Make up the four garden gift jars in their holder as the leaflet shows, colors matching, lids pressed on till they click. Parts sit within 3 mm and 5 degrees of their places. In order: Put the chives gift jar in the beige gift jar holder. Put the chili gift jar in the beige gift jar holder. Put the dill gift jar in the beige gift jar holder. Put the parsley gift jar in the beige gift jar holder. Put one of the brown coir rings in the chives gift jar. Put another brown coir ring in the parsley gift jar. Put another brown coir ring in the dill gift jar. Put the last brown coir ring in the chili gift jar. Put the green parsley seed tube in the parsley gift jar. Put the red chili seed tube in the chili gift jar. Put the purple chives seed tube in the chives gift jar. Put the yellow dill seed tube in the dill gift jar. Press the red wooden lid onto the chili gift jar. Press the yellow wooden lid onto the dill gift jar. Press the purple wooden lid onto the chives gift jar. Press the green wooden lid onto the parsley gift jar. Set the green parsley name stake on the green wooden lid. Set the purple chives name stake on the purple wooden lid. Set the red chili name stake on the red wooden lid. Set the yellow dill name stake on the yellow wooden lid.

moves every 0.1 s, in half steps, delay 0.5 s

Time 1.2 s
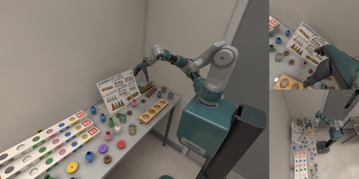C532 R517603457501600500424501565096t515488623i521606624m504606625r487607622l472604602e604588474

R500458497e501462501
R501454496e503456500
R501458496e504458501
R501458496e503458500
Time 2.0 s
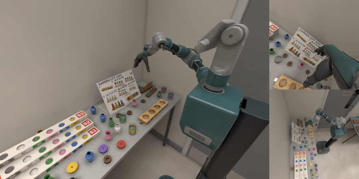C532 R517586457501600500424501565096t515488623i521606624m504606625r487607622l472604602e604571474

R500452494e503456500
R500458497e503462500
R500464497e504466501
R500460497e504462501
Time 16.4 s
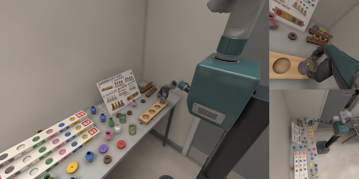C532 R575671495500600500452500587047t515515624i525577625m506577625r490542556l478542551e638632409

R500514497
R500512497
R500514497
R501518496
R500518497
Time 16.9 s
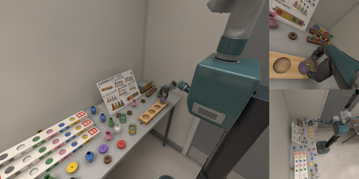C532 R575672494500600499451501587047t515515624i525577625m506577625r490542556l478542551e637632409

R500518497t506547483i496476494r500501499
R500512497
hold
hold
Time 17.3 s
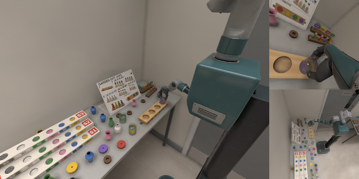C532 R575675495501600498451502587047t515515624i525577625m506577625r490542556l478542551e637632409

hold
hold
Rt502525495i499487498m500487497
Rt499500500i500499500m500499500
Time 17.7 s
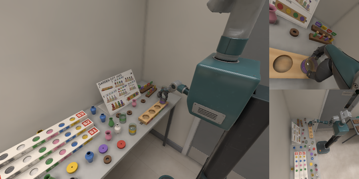C532 R575679495501600498451502587047t516515625i524577625m506577625r490543556l478542551e636632408

Rt500499500i500501500m500501500
Rt500499500i500502500m500502500
Rt500499500i500502500m500502500
Rt500499500i500503500m500503500
Rt500493499i500508500m500508500r500499504l501498502
Rt499495500r500499503l501498503
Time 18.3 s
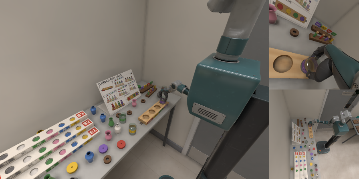C532 R575679495501600499451502587050t516512625i524578626m506577626r490543556l478542551e636632408

Rt499497500i500503500m500503500r500498507l500498506
Rt499501500r500499504l500499505
R500488497
R500470497r500500502
R504452498t500501500r500500502l501500502
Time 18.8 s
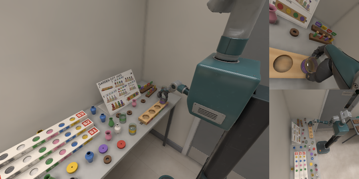C532 R575679494501600498451502587062t516508624i524584626m506584626r490542558l479540552e636632408

R508444500r500500502
R527450506501502499500m501500500r500500502
R553464513501504499500
R580480522501508496500
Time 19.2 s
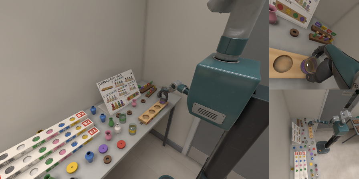C532 R575677494501600498451502587063t515507624i524586626m506586626r490541562l478539558e636632408

R600490527501508496500
R609496529503510497500
R612498532504510496500
R605498531504510496500
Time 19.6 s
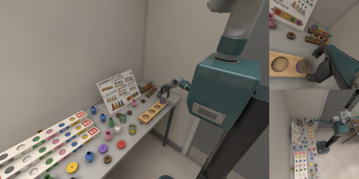C532 R578668495501600499452501588063t515508624i524586626m506586626r490541565l479539560e639631410

R593498526503508494500
R574498519501506496500
R550498513
R529498507501502499500
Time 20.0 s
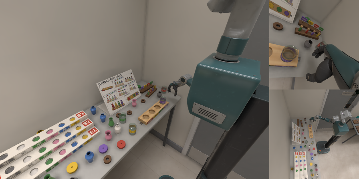C532 R598666501503600500458501591063t515508624i524586626m507586626r490541566l479539560e648626409

R511498502501502499500
R501498499
hold
hold
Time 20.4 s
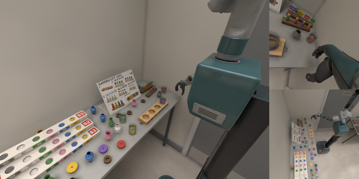C532 R616665507506600501462501593063t515508624i524586626m507586626r490541566l479539560e656622408

B500500501
B499497508
B497492521
B494486537
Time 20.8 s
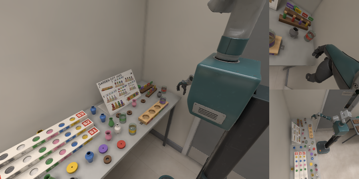C532 R618665508507600502463501593063t515508624i524586626m507586626r490541566l479539560e657621408

B492481552
B490477564
B489474572
B489472577
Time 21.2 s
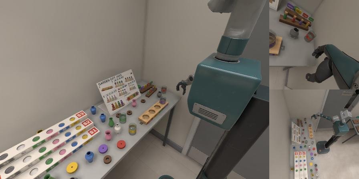C532 R617665508507600502462501593063t515508624i524586626m507586626r490541566l479539560e657621409

B489471579
B489471577
B490473572
B491477563
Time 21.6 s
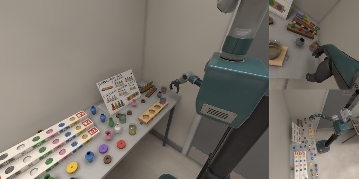C532 R601665514506600503449501586063t515508624i524586626m507586626r490541566l479539560e655621420

B493482551
B494487537
B497492521
hold
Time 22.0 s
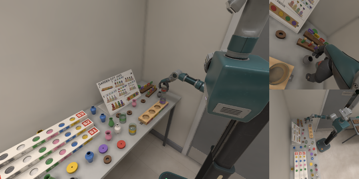C532 R575665518506600504431501573063t515508624i524586626m507586626r490541566l479539560e649621438

hold
hold
hold
hold
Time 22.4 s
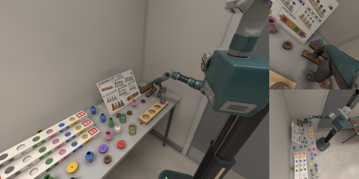C532 R559665518505600505422501563063t515508624i524586626m507586626r490541566l479539560e642621450

R518496517502502499500
R536494539502504499500
R557490561503506497500
R568490575503508497500
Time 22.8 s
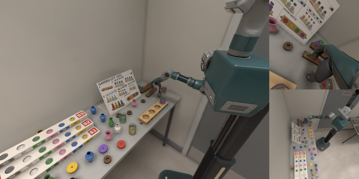C532 R559665518505600505422501563063t515508624i524586626m507586626r490541566l479539560e641621451

R577488583505510496500
R578488586506510498500
R577488584505510496500
R572492580505508496500
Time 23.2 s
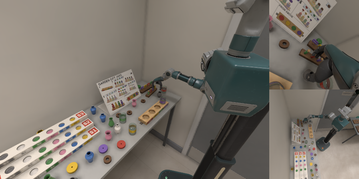C532 R563665523506600506423501564063t515508624i524586626m507586626r490541566l479539560e643620452

R555510560503506497500
R536530539502504499500
R516538518
R504532505502502499500
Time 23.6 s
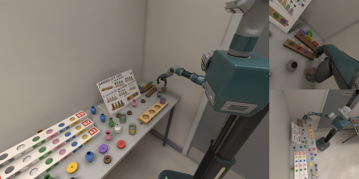C532 R579663540508599508427500569063t515508624i524586626m507586626r490541566l479539560e646615457

R499518498
R501508496
hold
hold
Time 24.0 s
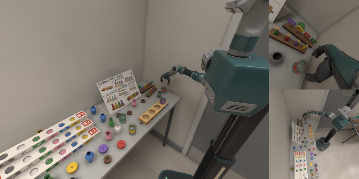C532 R589666552509599509430500572063t515508624i524586626m507586626r490541566l479539560e646611461

hold
R496514493
R494532489
R495546491
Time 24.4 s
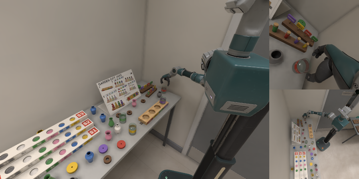C532 R589670552510599509431500572063t515508624i524586626m507586626r490541566l479539560e644612461

R498548494
R499540496
R499528496
R499512498
hold
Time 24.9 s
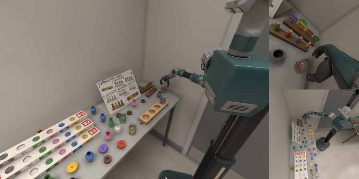C532 R589674551510599509431500572063t515508624i524586626m507586626r490541566l479539560e644613460

hold
hold
Rt500505500i500496500m500495500
hold
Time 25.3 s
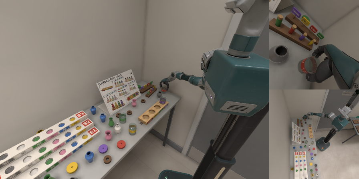C532 R589681551510599509431500572063t515508624i524586626m507586626r490541566l479539560e641615460

Rt500505500i500496500m500494500
Rt499500500i500495500m500494500
Rt500499500i500495500m500494500
Ri500495500m500499500
Ri500494500
Rt500502500i500499500m500498499
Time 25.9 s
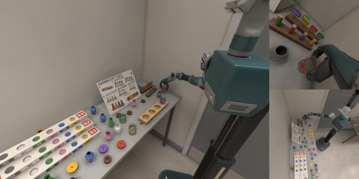C532 R589681551510599509431500572056t515511624i524583626m507582626r490541566l479539560e641616460

Rt501519498i499492498m499489497r500500499l500500499
Rt503537492i498484496m499482494r500500497l500500497
Rt504548485i497477494m499477492
Rr500500497l501500497
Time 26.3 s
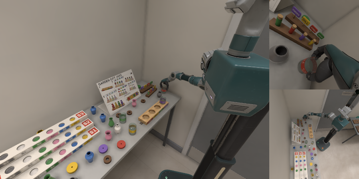C532 R589681551510599510431500572052t515510624i524578626m507577626r490541566l479539560e641615460

R499488496t504548484i498475494m499476492r500500497l501501497
R498468494
R493444485502498499500i498475493r500500497l500500498
R486424471502494499500l500500498
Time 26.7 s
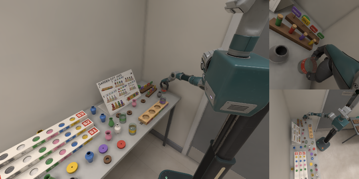C532 R589681551510599509431500572048t515512624i524576625m506575625r490541564l479539559e641615460

R478416452500492500500r500501497l500500498
R469416436498490501500
R460430422498488501500
R454452410500486500500r499501499l500501499
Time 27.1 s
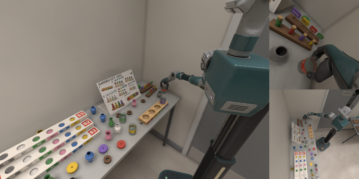C532 R588679551510599509431500572047t515513624i524575626m505575625r490541560l479540555e642615459

R449472401500484500500
R446480398500482500500
R446482398498482501500
R446484398497484499500t504548483m501477491r500501499l500501499
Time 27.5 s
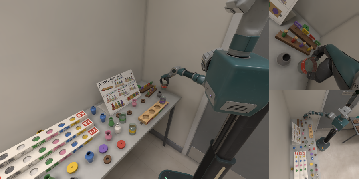C532 R584664543510599511427500569047t515513625i524575625m505574625r490541557l479540553e648613457

R446486398497484499500
R446490398500484500500
R446496398500482500500
R448506397498482501500
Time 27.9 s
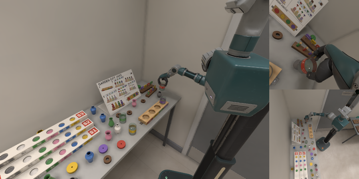C532 R574656525508599512420499560047t515513625i524575625m505574625r490542557l478541552e652614451

R447514399498484501500
R447520399498484501500
R447520399500484500500
R447518399500484500500
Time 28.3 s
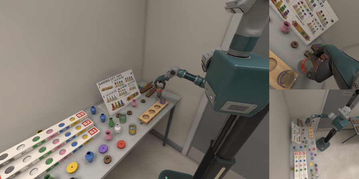C532 R564654505508599512414500551047t514513624i525575625m507575625r490543556l478542551e652617447

R449520399500484500500
R449518399501482502500t506548483e467530469
R449520399499482503500e464530465
R449520399498484501500e462528466
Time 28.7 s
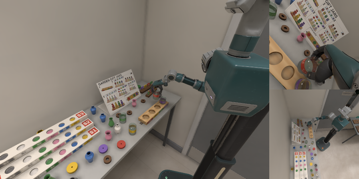C532 R553656484506599513409500541047t514513624i525575625m507575625r490543556l478542551e649621442

R456526413500486500500
R466536433500490500500
R481542460500494500500
R491538480
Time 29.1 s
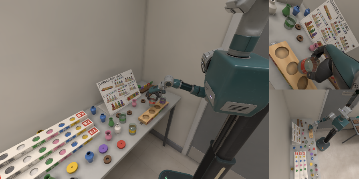C532 R542661465505599514405500530047t514513624i525575625m507575625r490543556l478542551e643627437

R498526492
R501512497
hold
hold
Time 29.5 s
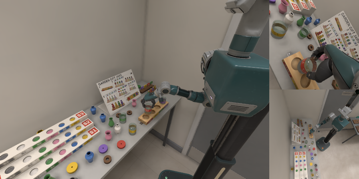C532 R533666448503599514402500520047t515513625i525575625m507575625r490543556l478542551e636632430

hold
R495504497498498501500
R492508496497500499500
R492510496497500499500
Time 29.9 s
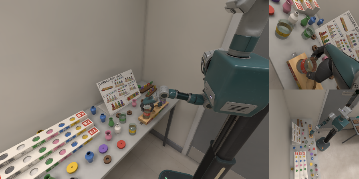C532 R532672445503599514402500519047t515513625i525575625m507575625r490543556l478542551e636633428

R497508497t506548483i496476493
R499512498
R502518499
R501522497
R501522497
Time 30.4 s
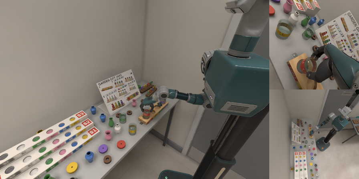C532 R531673445503599513402501519047t515513625i525575625m507575625r490543556l478542551e635633428

R501512497
hold
hold
Rt503537491i498481496m499483495
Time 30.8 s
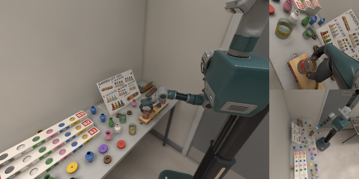C532 R531676445503599512402501519047t516512625i524575625m507574625r490543556l478542551e635633428

Rt501513499i499494499m500494499
Rt500499500i500501500m500501500
R501500497t500499500i500501500
Rt500499500i500501500m500501500
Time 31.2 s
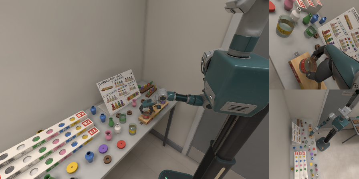C532 R531679445503599512402501519048t517512625i524576626m507575625r490543556l478542551e635633427

Rt500499500i500502500m500502500
Rt500496500i500505500m500505500r500499501l500499501
Rt499495499i499510499m500511499r500499502
Rt498497500i500507500m500507500r500498506l501498505
Rt498500500i500502500r500499504l501499504
R499496498t499502500m499500500l501498504
R499480498r500498503l501499503
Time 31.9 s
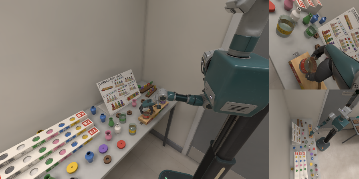C532 R531679445503599512402501519054t517509625i524579626m507578626r490543556l478542551e635633427

R499460498t500502500r500498503
R501446497r500499503
R498440494500498500500l500500502
R490444482500488500500r500501501
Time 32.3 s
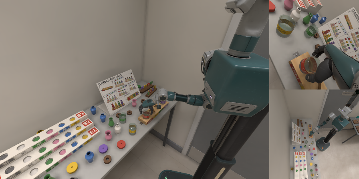C532 R531679445503599512402501519065t515506624i524586625m507586626r490541561l478540555e635633427

R477454467498478501500r500501501
R468472453496468499500r500501501l500501501
R462486447494462500500
R459494444494460500500r500500501
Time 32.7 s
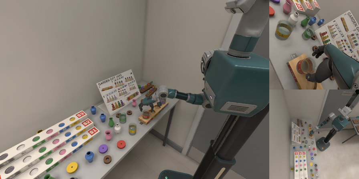C532 R531671445503599512402501519062t515508624i524585625m506586625r490539564l479539558e635633429

R459496444494460500500
R459496444494460500500
R459496444494460500500
R459496444494460500500
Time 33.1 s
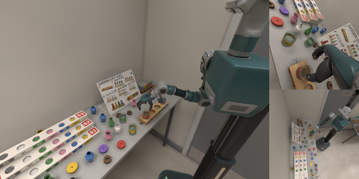C532 R526663438501599511400501502062t515508624i524585625m506586625r490540565l479539560e630633434

R461496443494460500500
R461498443493460498500e436498510
R461502445493462498500
R466516454495468497500
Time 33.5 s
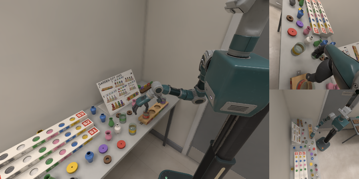C532 R517662427499600507403501475062t515508624i524585625m506586625r490540566l478539560e621633441

R476532464496476499500
R487538479498486501500
R497534490
R501518497
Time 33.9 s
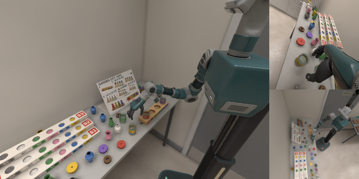C532 R509662416499600502414501449062t515508624i524585625m506586625r490540566l478539560e608632445

R503508497500500500500
R501500497
hold
hold
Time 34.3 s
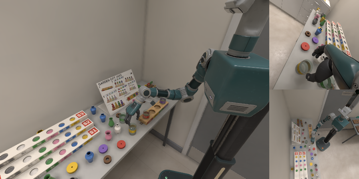C532 R504668411500600500423500437062t515508624i524585625m506586625r490540566l478539560e600632444

hold
hold
R502500499
hold
hold
